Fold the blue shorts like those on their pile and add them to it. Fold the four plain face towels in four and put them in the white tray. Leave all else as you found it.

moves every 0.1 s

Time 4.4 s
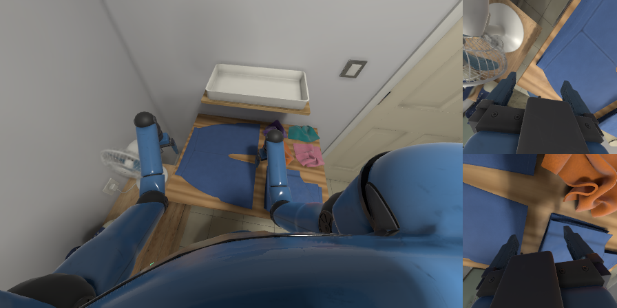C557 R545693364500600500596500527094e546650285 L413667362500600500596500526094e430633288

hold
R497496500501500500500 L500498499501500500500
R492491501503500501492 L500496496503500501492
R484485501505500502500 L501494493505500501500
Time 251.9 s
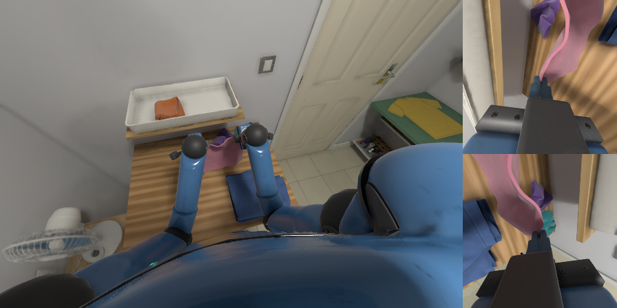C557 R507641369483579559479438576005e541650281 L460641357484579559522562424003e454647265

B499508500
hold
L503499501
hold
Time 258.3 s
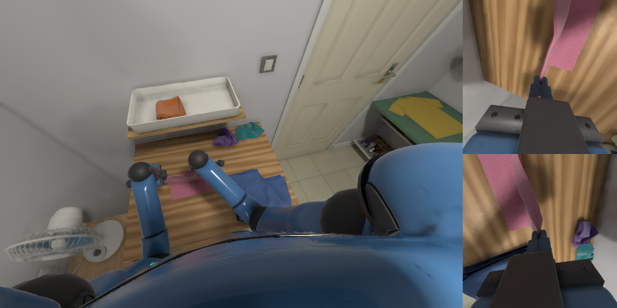C557 R460678347491594532475466591005e525648280 L411679333491594532525534409003e440652243

R496514515498500499500 L496514515
R496514514498500500500 L496513515499500500500
R496513515498500500500 L496514514498500500500
R496514515 L496513515
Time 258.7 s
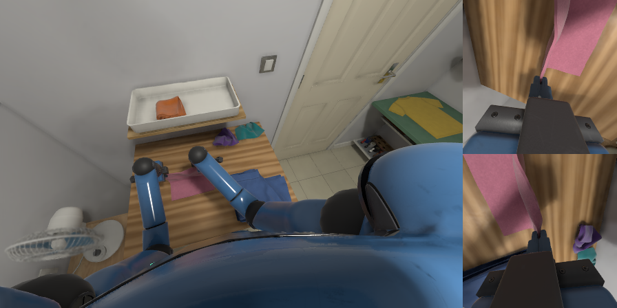C557 R459685354492595530475469592005e522646284 L409685340491595530526531408003e438651249

R496514515498500500500 L496513515498500499500
R496513515 L496514515
R496513515 L496514515
R496514515 L496513515
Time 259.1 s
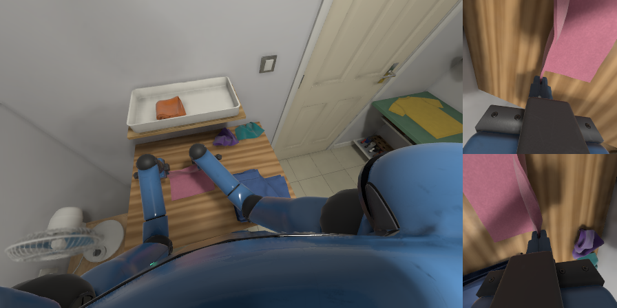C557 R457691361492596528475471592005e519644288 L408691347492596528526529408003e436650255

R496513514 L496512515
R497511513 L497512513
R497510512 L497510511
R498508510 L497508509
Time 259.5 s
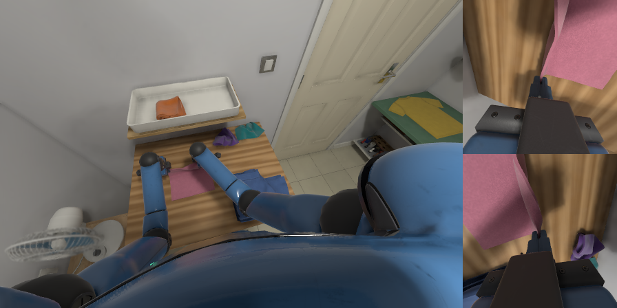C557 R455696366492596528475471592005e516642293 L406696352492596528526530408003e434648260

R498506508 L498506508
R498505506 L499505506
R499504504 L499504504
hold
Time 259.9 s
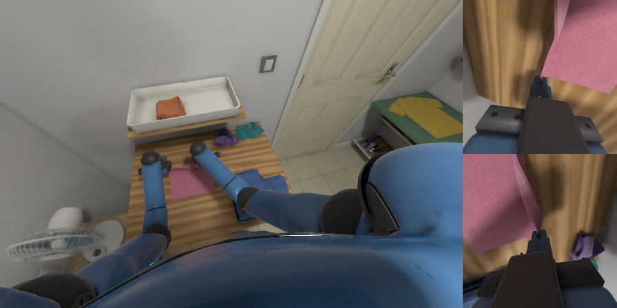C557 R454699369492596528475471592005e515640295 L405699355492596529526530408003e434647262

R500500500
L500499500
hold
R500499500
R501497500 L501497499
R502493500500499499500 L503494499
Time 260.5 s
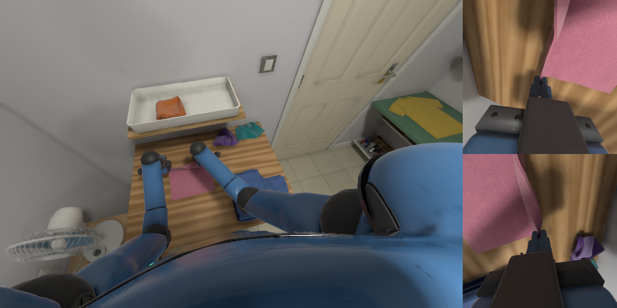C557 R455698369491595528475470592005e515640295 L405698355492595529526530408003e434647262

R504490499 L505491498500499500500
R506489498500499500500 L506489497
R506490497501499501500 L506490495501499501500
R505493496502499501500 L505492493502498501500
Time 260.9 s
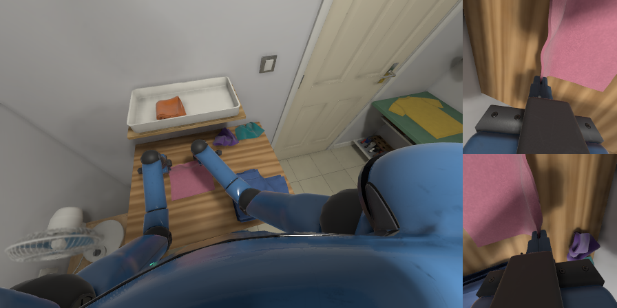C557 R457694368491595529473469591005e517642293 L408694354491595529527531409003e435648261

R504497493504499501500 L504496491504499501500
R503500490506499501500 L504499489506500501500
R503502487507500502500 L504502486507500502500
R504503485507500502500 L504503485507500502500
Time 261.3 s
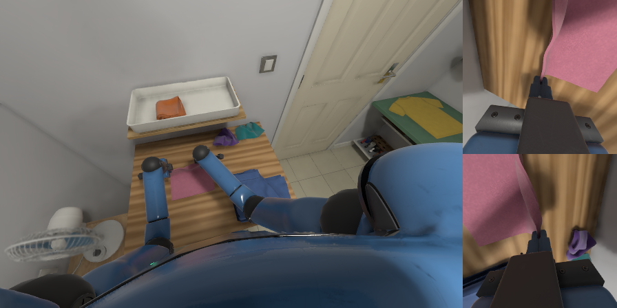C557 R458693364489592537473462588005e522645287 L409693349489592537527539412003e438651251

R505504484507500502500 L505504485507500502500
R505505484507500502500 L505505486507500502500
R504505486507500502500 L504505486507500502500
R504505487508500502500 L503505487507500502500
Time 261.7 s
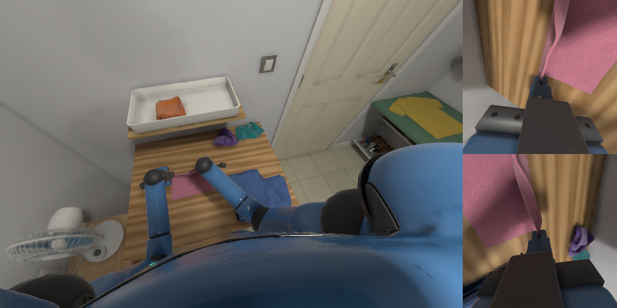C557 R460696358486588546474452584005e528649278 L411695343486588546525548416003e441652239

R504506488508500502500 L503507488507500502500
R503508488507500502500 L503508489508500502500
R503509489507500503500 L503509489508500502500
R503510490507499503500 L503509489507500503500
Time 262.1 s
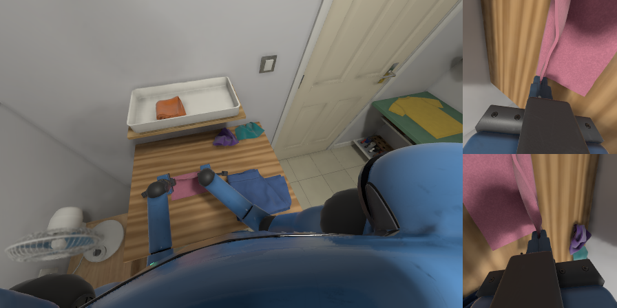C557 R462699353483581555476442578005e535651271 L413699338483581556524558422003e444652228

R503510490508500502500 L504510489507500503500
R503511489508500502500 L504511490508500502500
R503511489507500502500 L503511489508500502500
R503511488507500502500 L503511488507500502500
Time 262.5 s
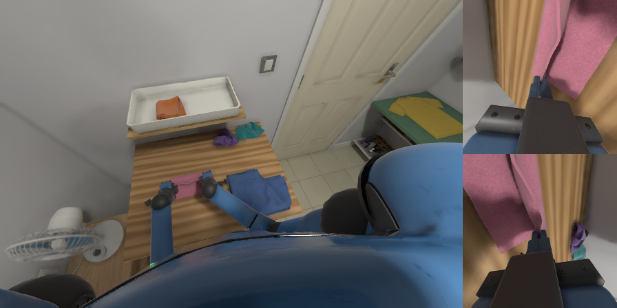C557 R463704348480574564478433571005e541652266 L414704333480574564521567429003e447651219

R504510488507500502500 L504511487507500502500
R504510487507500502500 L504510487507500502500
R503510488506500502500 L503510488506500502500
R504509489505500502500 L503509488505500501500
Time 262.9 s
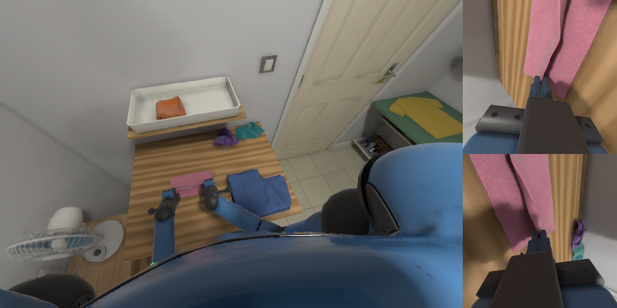C557 R465708343478567571480426564005e546653263 L416708328478567571519574436003e449650211

R503507490505500502500 L503508490505500501500
R503507491504500501500 L503507491504500501500
R502505494503500501500 L502505493503500501500
R501503496 L501503496502500501500
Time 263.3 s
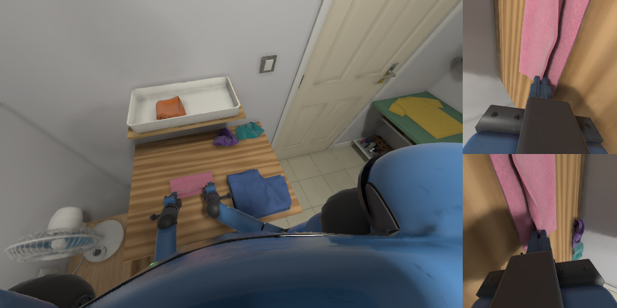C557 R466711339477562575482422560005e549653261 L417711324477562575518578440003e450648207

R501502497501500500500 L501502498
hold
hold
hold
L500500498
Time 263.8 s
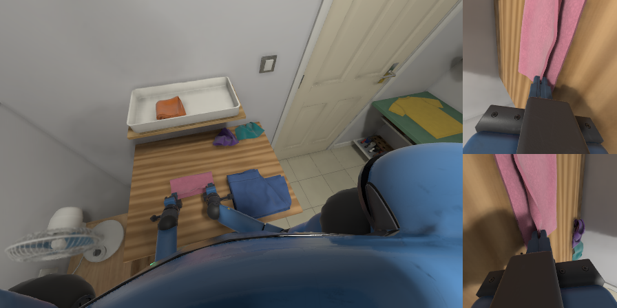C557 R466712338477562575482421559005e549653261 L418712323477562575518579441003e450648207

R500499499 L500500496
R500499498 L500499495
R500500498500500500510 L501499496501500500510
R500499499500500500508 L501498497
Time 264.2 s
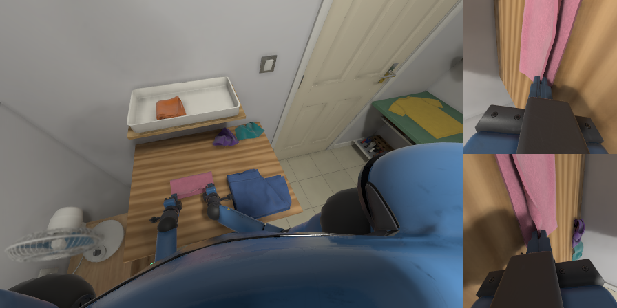C557 R466712338477562575482421559005e549653261 L418712322477561575518579441003e450648205

R500497500500500500517 L500497499500500500519
R500496500 L499497500
R500497500 L500497500
R500498500
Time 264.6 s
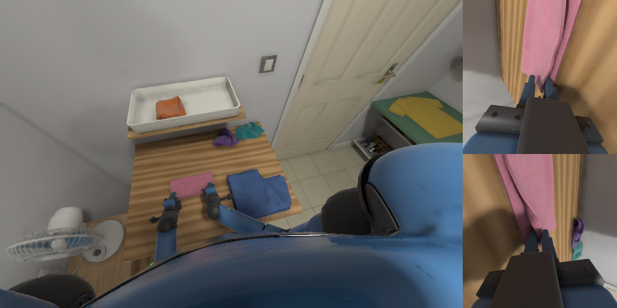C557 R466711337477562575482421559019e549653261 L418711321477561575518579441022e451648204

hold
R500499499 L500499499
R500498498 L501498498
R501498497 L501498496
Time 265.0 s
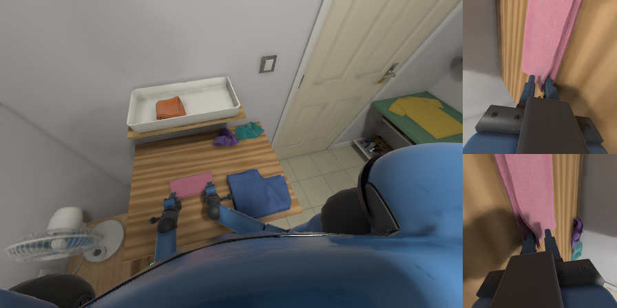C557 R466710337477562575482421559022e550653261 L418710321477561575518579441022e451647204

R501498496 L501497495
R501497495 L501496495
R501496494500500500503 L502496495500500500503
R502496494 L502496494
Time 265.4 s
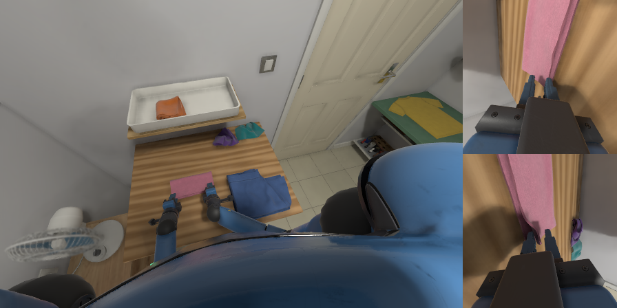C557 R467709335477562575482421559022e551652260 L419709319477561575518579441022e451646201

R502495494 L502495494
R502494494 L502494495
R502493495 L501494495
R501493496 L501493496500499499500
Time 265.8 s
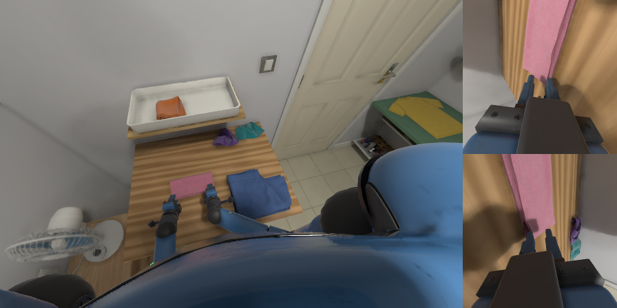C557 R468706332477562575482421559025e554652259 L419706316477562575518579441025e452645199

R501492498498501501504 L500493498499497498504
R503492499495505503500 L499493499496494494500
R504491500492508504500 L498492500494491490500
R505490501490509505500 L496491501493489489500
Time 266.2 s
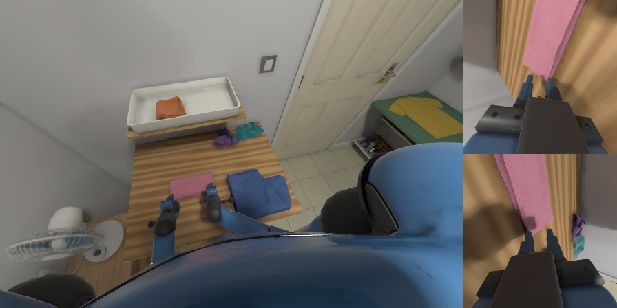C557 R469703332479566572489425565029e554652259 L419703315476567570530574439029e451645199

R507489502490509505505 L495491502493489489504
R509489503490509505500 L494491503493488488500
R510488503490509505500 L493491503493488488503
R511487504490510505500 L493490504493489488500
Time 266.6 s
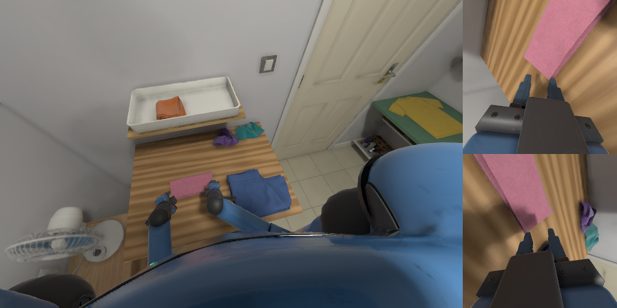C557 R472698333483575564504436577034e553652259 L416699316478578559553560440036e451648205

R512487505490510505504 L493491504493489488500
R513488505491509504500 L494493504493489489500
R513489505491509504500 L495495504493489489504
R513489505490509505500 L496496505493489489500
